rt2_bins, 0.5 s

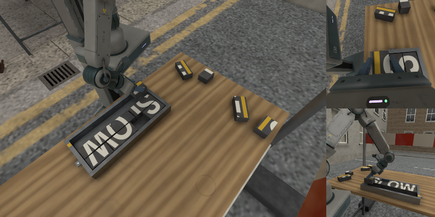R 350 -201 106, 17 62 -76, 96 -26 -1, 53. Base. Camera 715 -597 698, -28 48 -83, 88 47 -2

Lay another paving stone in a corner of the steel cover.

0 128 131 97 128 128 128 160 128 128 128
